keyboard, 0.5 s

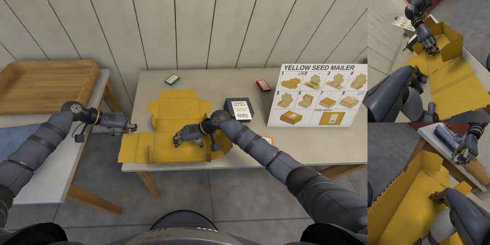R 22 671 344, -3 100 1, -100 -3 5, 96, tips 15 -12 122, 21 105 124, 4 106 125, -12 107 122, -28 103 103. L -255 617 378, 13 99 8, -97 15 -17, 30, tips 16 -16 107, 16 -78 107, 6 -44 75, -10 -40 66, -21 -39 60. Base. Head 0 55. Camera 686, 0 82 58, 100 0 0

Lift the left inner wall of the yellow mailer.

R> x8 middle 1 1 0 L> a18 f59 s23 e5 l15
